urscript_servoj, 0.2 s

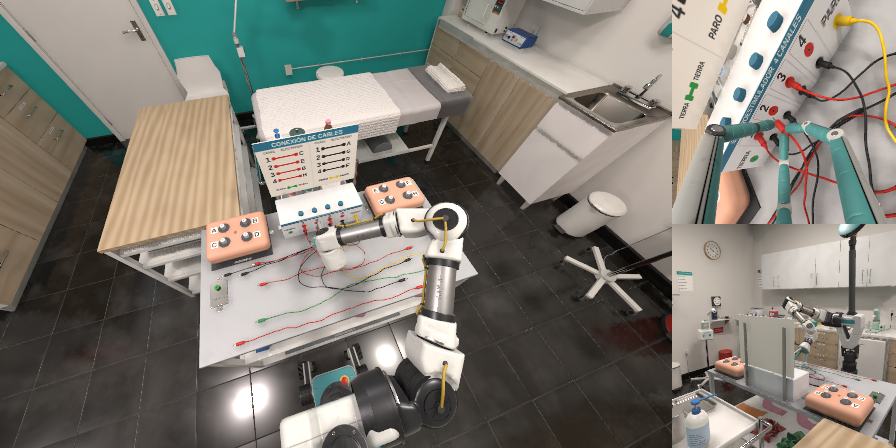R joints 124 31 -126 114 -133 58 100, 678 -94 92, 76 3 -65, -65 -3 -76, 14, tips 0 -22 199, 8 4 200, -8 5 200. Torso joints 262. Base. Camera 147 -25 973, 53 -15 -84, -27 -96 0
servoj([2.1643, 0.5467, -2.2002, 1.9971, -2.3298, 1.0112, 1.7517])
rq_move(235)
set_thumb([0.000, -0.022, 0.199])
set_index([0.008, 0.004, 0.200])
set_middle([-0.008, 0.005, 0.200])
set_torso([0.262])
set_base([0.000, 0.000, 0.0000])

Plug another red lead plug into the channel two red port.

servoj([2.1466, 0.5414, -2.2173, 1.9829, -2.3581, 1.0062, 1.7724])
rq_move(255)
set_index([-0.001, 0.003, 0.197])
set_middle([0.001, 0.004, 0.197])
set_torso([0.263])
set_base([0.000, 0.000, 0.0001])
